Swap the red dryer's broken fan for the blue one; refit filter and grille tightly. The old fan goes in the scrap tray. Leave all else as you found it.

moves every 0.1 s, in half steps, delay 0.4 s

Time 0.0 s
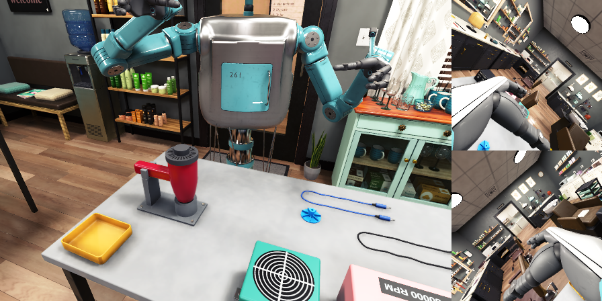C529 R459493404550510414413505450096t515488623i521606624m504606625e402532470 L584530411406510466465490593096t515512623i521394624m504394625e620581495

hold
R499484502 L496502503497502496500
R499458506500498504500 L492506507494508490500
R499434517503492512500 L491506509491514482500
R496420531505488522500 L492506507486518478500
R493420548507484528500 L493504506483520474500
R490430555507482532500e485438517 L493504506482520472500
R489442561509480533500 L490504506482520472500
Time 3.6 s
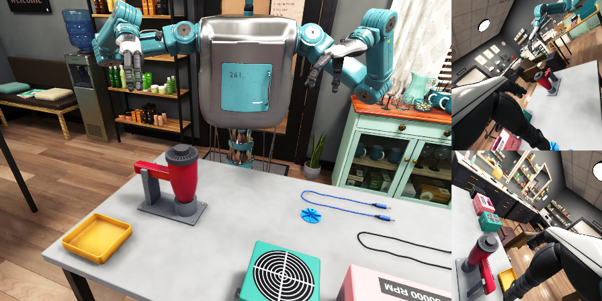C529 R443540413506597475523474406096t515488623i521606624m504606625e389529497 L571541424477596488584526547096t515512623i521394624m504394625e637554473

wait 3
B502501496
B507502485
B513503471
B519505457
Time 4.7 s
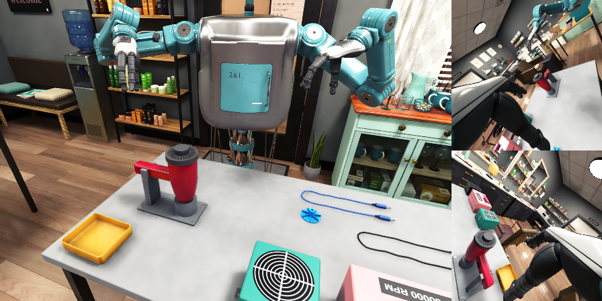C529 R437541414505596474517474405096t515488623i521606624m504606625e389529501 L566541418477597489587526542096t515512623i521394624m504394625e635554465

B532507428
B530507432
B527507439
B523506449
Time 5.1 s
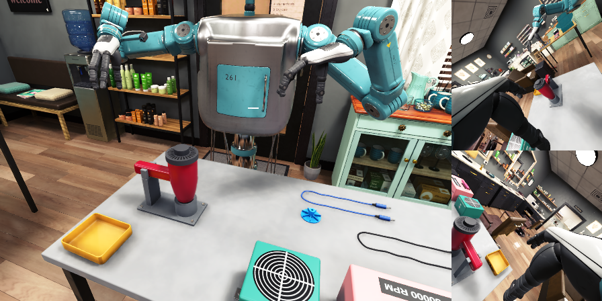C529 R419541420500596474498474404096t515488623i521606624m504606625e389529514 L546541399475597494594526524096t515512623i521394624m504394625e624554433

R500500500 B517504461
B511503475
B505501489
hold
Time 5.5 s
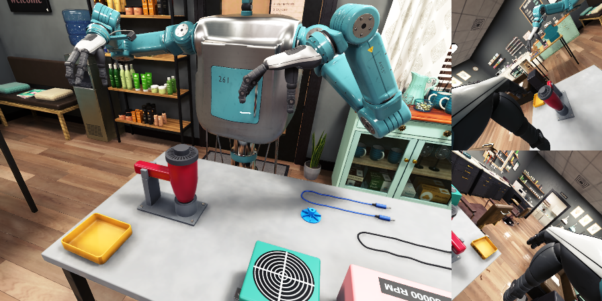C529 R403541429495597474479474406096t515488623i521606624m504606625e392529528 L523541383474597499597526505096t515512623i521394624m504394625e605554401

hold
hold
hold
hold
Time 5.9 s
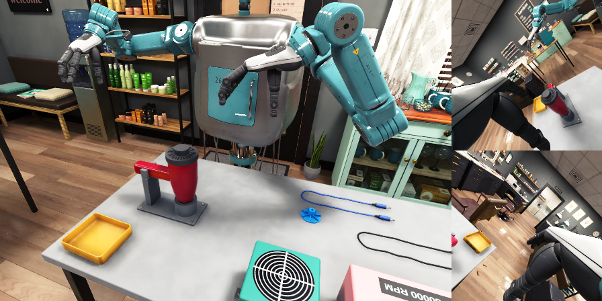C529 R397541433493597475473474407096t515488623i521606624m504606625e393529533 L515541380474597501597526498096t515512623i521394624m504394625e596554389

hold
Li501500500
Li502500500m501500500
Lm502500500
hold
Li501500500
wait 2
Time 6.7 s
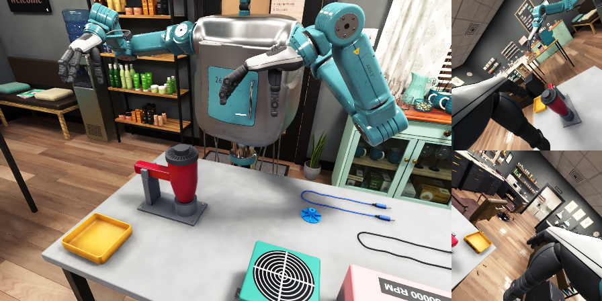C529 R398541433493597475474474407096t515488623i521606624m504606625e393529533 L515541380474597501597526499096t515512623i523395624m505394625e596554389

hold
Rm500499500
Ri498500500m500488501
Ri496500500m500457488
Ri495500500m501442464
Rm502455454
Ri498500500m502479464
Rm501495484
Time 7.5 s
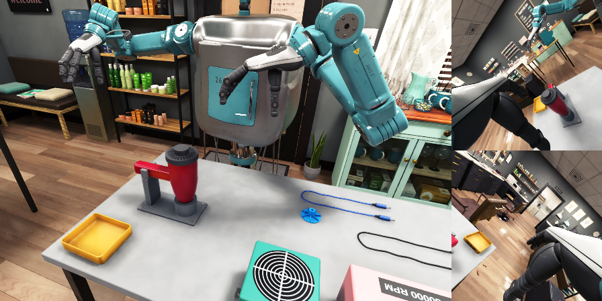C529 R398541433493597475473474407096t515488623i520606624m504599626e393529533 L515541380474597501597526499096t515512623i524395624m506394625e596554389

Rm500498493
Rm500499496
L490502502500502500500
Rm500500498 L468508507499506497500
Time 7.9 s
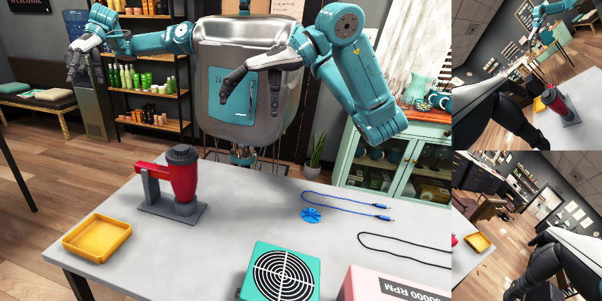C529 R398541433493597475473474407072t515488623i516604624m506545580e393529533 L515541380474597501597526499096t515512623i524395624m506394625e596554389

L444516511499512493500
L424522515497520488500
L410526517496528485500
L405530519494532484500
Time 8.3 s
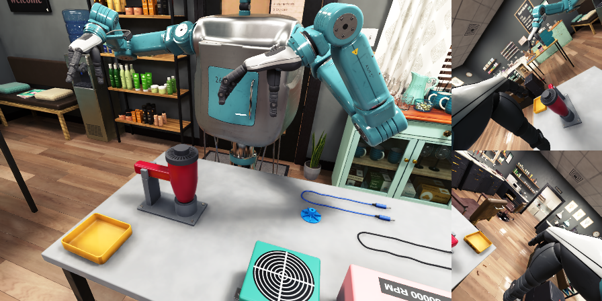C529 R398541433493597475474474407072t515488623i516605624m506543575e393529533 L513541380474597501597526498096t515512623i524395624m506394625e595554389

L404534521494532484500
L407536520495530482500
L414542519494528484500
L425546518495526487500
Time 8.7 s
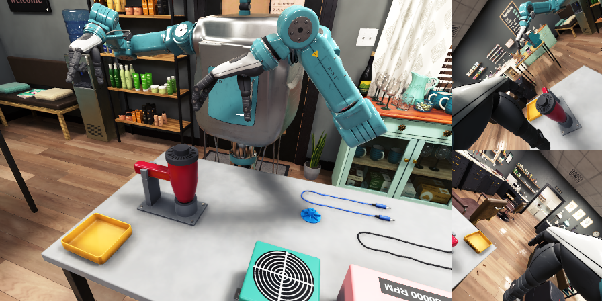C529 R398541433493597475473474407072t515488623i516605624m506544574e393529533 L497546383484599502597516481096t515512623i524395624m506394625e581553384

L446546512498520490500
L471540506498510495500
L490530502
L499514502499500502500
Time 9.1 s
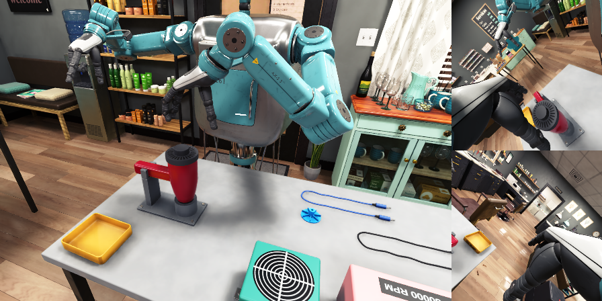C529 R398541433493597475473474407072t515488623i516605624m506544574e393529533 L479554387497600501592503460096t515512623i524395624m506394625e560550381

L500504500
hold
hold
hold
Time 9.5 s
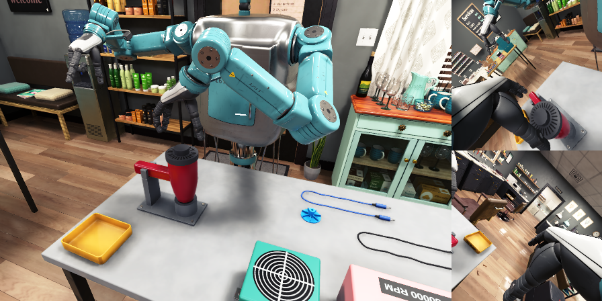C529 R398541433493597475474474407072t515488623i516605624m506544574e393529533 L474562389501600500589499454096t515512623i524395624m506394625e552551383

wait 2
L500500500500530500500t500499501i500501501m500502500
L500500500500564500500
L500500500500592500500
L499500502500606500500e443426489
L499498502500614500500e440398487
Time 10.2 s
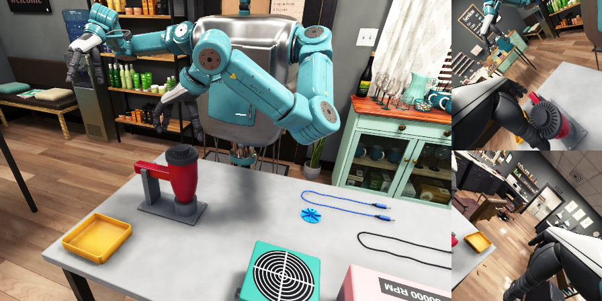C529 R398541433493597475473474407072t515488623i516605624m506544574e393529533 L474562389500600500588500452096t515512623i524395624m506394625e553551383

L501498498500614500500e429392500
L498500499500614500500e420400520
L498500499500612500500e416406533
L500500500500600500500e431412538
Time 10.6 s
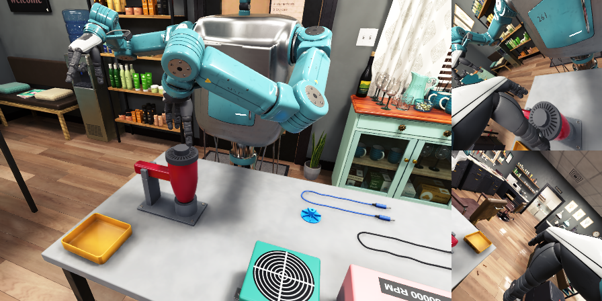C529 R398541433493597475473474407072t515488623i516605624m506544574e393529533 L474562389500600500539500408096t515511623i524398625m506396625e544543382

L501500498499582502500e448426535
L502510496499552502500
L501520498500530500500e484492515
L501530498500524500500e487504509
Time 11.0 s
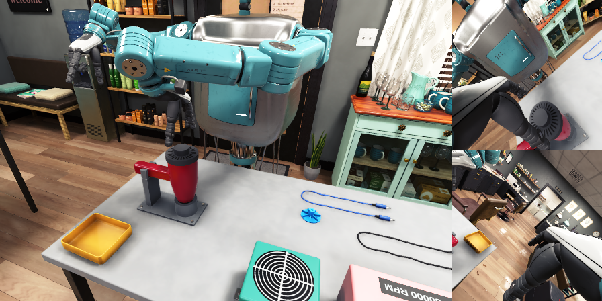C529 R398541433493597475473474407072t515488623i516605624m506544574e393529533 L473562389500600500460500408096t515511623i524398625m506396625e528522385

L501532498500526500500e487506509
L502536501500530500500
L499536502500530500500
L500532500498528499500
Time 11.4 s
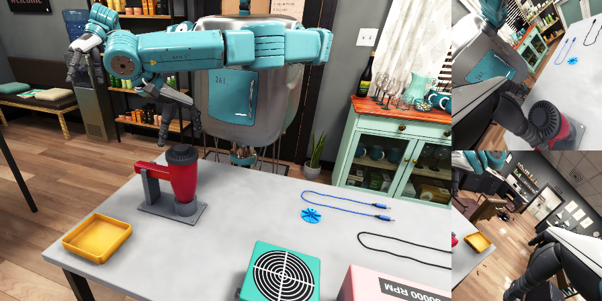C529 R398541433493597475474474407072t515488623i516605624m506544574e393529533 L474564389500600500431500428096t515511623i524398625m506396625e521513391

L500526500498524499500
L500520500500516500500
L500516500500508500500
hold
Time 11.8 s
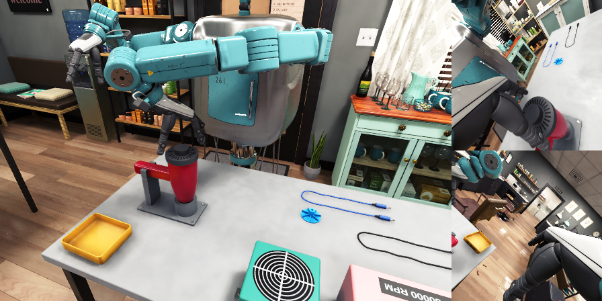C529 R398541433493597475473474407072t515488623i516605624m506544574e393529533 L474572389500600500417500444096t515511623i524398625m506396625e518515393

L500504500500502500500
L500500500
hold
hold
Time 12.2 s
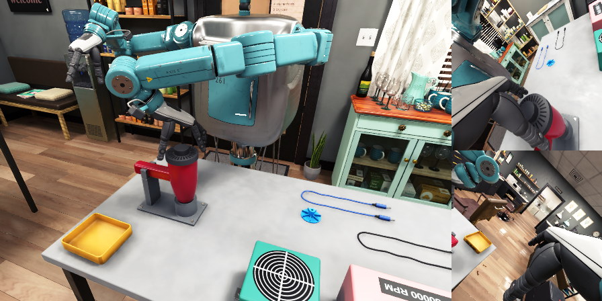C529 R398541433493597475474474407072t515488623i516605624m506544574e393529533 L474576389500600500412500453096t515511623i524398625m506396625e517517394

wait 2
L498500499500498500500t500492501i500503500m500505500
Li500503500
L496500500500498500500i500502500m500505500
L496500500500496500500t500496500i501498499m500505500
Lt500496500i501494498m500505500
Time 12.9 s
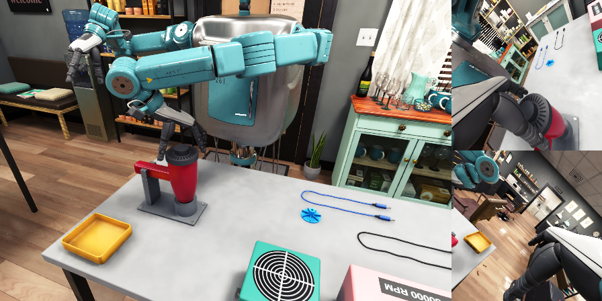C529 R398541433493597475473474407072t515488623i516605624m506544574e393529533 L474576389500600500411500454096t515511623i524398625m506396625e517517394

L499502502500496500500t500496500i500492498m500505500
L499502502500494500500t500501500m501505500
L500500500500488500500t500491501i500499500
L500500500499466502500t500480501i500507502m500509500
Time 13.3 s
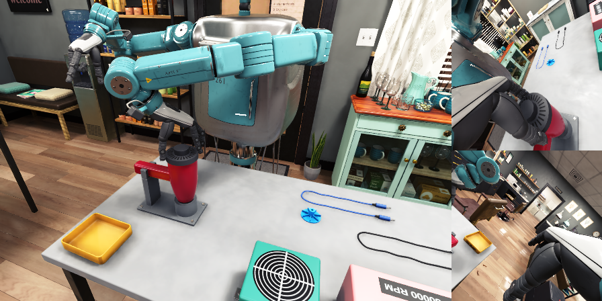C529 R398541433493597475473474407072t515488623i516605624m506544574e393529533 L473576388500600500412500452085t515502625i524404627m506402625e516518394

L500500500499442502500t501471500i499513503m499513500
L501500498500416500500t504474499m498516499
L498502499500400500500t507475499e561506456
L498502499500390500500m498517499
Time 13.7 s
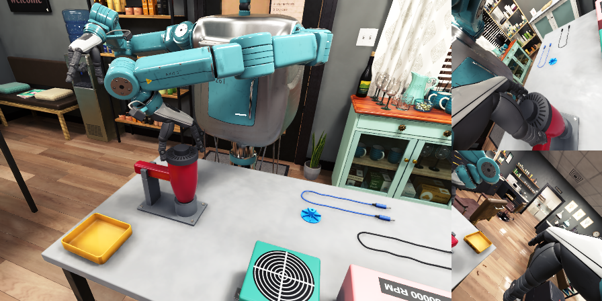C529 R398541433493597475474474407072t515488623i516605624m506544574e393529533 L473576389500600500415500448085t515501625i524398626m507405625e516518394

L500502500502388501500t503476499e598498442
L500502500502388501500t500476499
L500500500502390501500
L499500502500390500500t498475499i500508502e608482469
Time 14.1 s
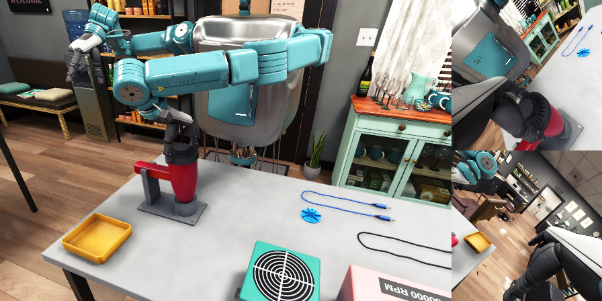C529 R398541433493597475474474407072t515488623i516605624m506544574e393529533 L473576388500600499454499411079t515497625i524402627m507403625e524519388

L499502502500390500500
L499502502502396501500e580454489
L497502501501404503500
L496502498499418502500t498474498i500506501m499514499e523422507
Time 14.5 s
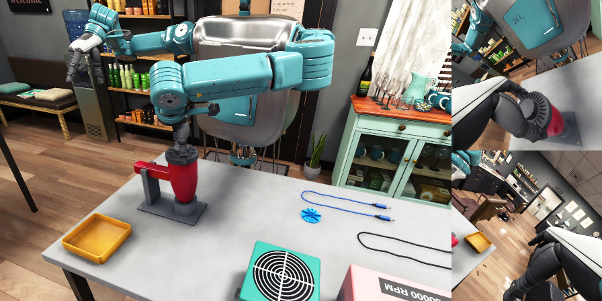C529 R398541433493597475474474407072t515488623i516605624m506544574e393530533 L473576388500600499531499405079t518497625i523403627m506404625e545519377

L496502498500432500500
L496502498500442500500
L498502499500448500500e482434520
L500502500501446498500e489470510
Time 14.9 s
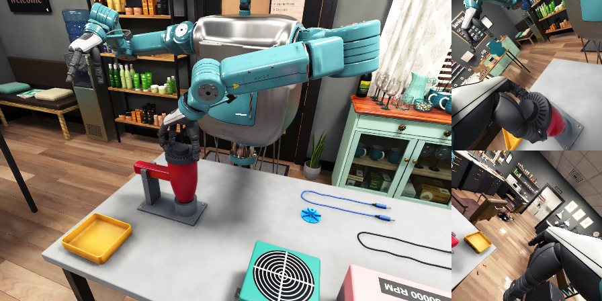C529 R398541433493597475474474407072t515488623i516605624m506544574e393529533 L473575388501600500588499452079t517498625i524404627m506405625e562510374

L500504500501440498500e503522493
L498504499500434500500e508552484
L498502495499426502500e491554487
L498502495500412500500
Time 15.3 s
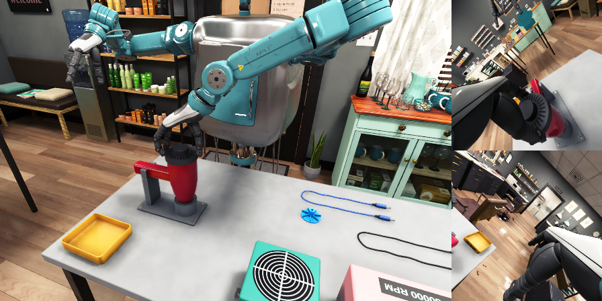C529 R398541433493597475474474407072t515488623i516605624m506544574e393530533 L473575389500600500600500493079t515499624i524405627m506406625e561494378

L497502496500396500500
L499502497499390497500t502473500i500504501e410506517
L499502497499388497500
L501502498498388499500e401508533
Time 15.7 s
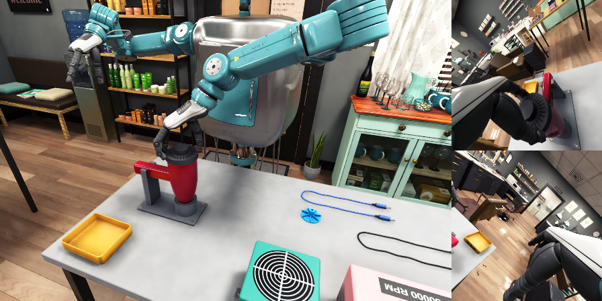C529 R398541433493597475474474407072t515488623i516605624m506544574e393530533 L473575389500600501593500538079t514499624i524405627m506406625e561500376

L500502500498388499500e408510536
L501502498499388497500e415512539
L501502498501388498500
L502502501501388498500e433520539
